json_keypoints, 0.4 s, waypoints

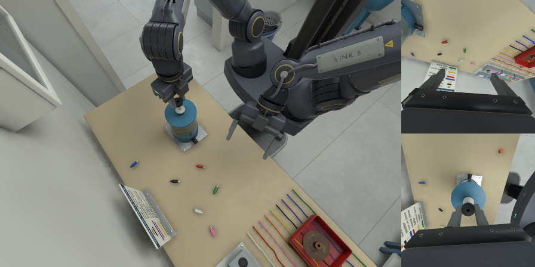R 483 -77 238, 1 0 -100, -98 -18 -1, 30. L 402 165 206, 60 23 -77, -36 93 -1, 110. Base. Camera 619 238 746, -22 -33 -92, -79 62 -3
{"right": {"points": [482.7, -77.0, 358.4, 507.8, -72.5, 238.6, 458.8, -81.5, 238.3]}, "left": {"points": [330.1, 137.8, 297.9, 378.6, 225.6, 205.5, 425.5, 104.8, 206.2]}, "base": [0.0, 0.0, 0.000]}

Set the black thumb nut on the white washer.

{"right": {"points": [482.2, -76.5, 347.3, 492.6, -74.7, 227.4, 472.9, -78.3, 227.3]}, "left": {"points": [330.2, 137.9, 297.8, 378.7, 225.7, 205.4, 425.6, 104.9, 206.1]}}
